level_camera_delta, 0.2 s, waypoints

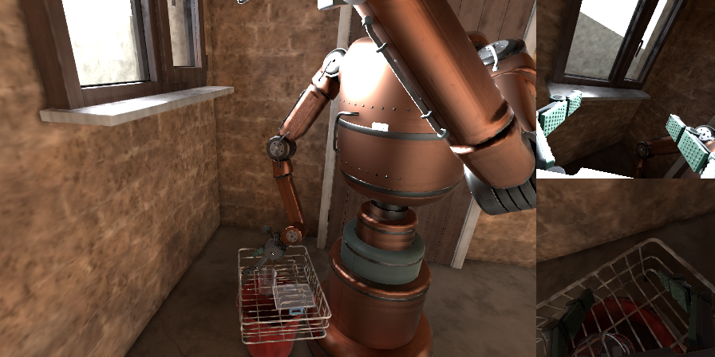R -61 824 1032, -69 71 17, 24 0 97, 113. L 10 -117 621, -54 8 84, 83 -15 54, 138. Camera 1182, 1 38 93, 100 -2 0

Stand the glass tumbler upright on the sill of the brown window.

R527465490 L500500500
